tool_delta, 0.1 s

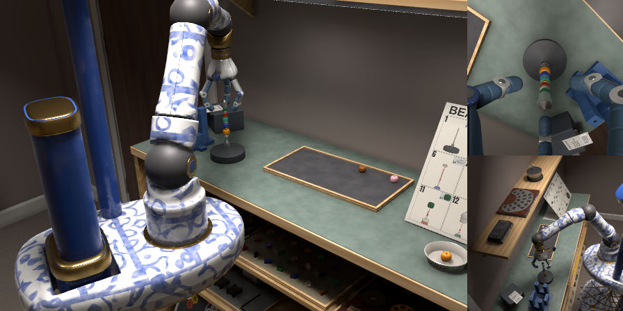R -56 521 1498, 0 100 0, -77 0 64, 65, tips 0 -39 143, 36 21 143, -35 21 143. Base. Camera 694, -2 42 91, 100 5 0

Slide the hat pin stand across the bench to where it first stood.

R501500500500500458500t500499500i500500500m500500500 B500500500
